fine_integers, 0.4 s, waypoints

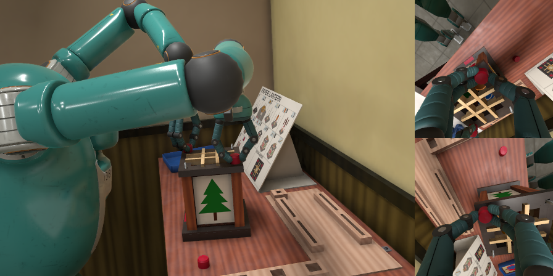R 451 -81 208, -1 0 -100, -93 37 1, 15, tips 0 -16 145, 12 14 146, -12 17 146. L 367 70 208, 0 0 -100, 80 59 1, 15, tips 0 15 144, 12 -17 146, -12 -17 146. Base. Camera 193 -922 506, 22 94 -27, 97 -25 -9
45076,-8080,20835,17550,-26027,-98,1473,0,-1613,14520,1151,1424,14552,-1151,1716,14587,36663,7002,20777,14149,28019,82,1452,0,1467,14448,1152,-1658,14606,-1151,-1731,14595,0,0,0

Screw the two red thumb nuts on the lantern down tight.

44753,-7999,20890,3242,-31175,-53,42,0,1065,13029,1151,-371,13762,-1151,-385,13692,36819,6777,20854,25604,18206,158,0,0,-949,13242,1151,455,13699,-1152,183,13788,-4,-4,2
